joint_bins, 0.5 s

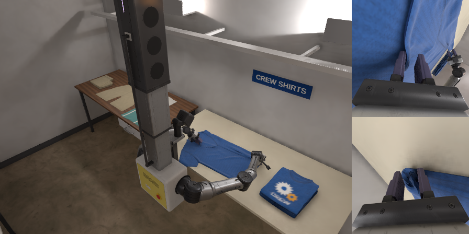R joints 74 24 -77 46 62 -48 -57, 802 -261 36, 61 5 -79, -79 12 -60, 30. L joints 62 49 -69 79 100 -49 -131, 653 272 36, 39 -60 -70, 38 -59 71, 22. Torso joints 244. Base. Camera -676 -964 1529, 54 63 -55, 73 -69 -7

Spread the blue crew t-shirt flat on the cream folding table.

137 152 130 164 139 90 128 124 124 155 136 153 135 122 129 91 128 128 128 128
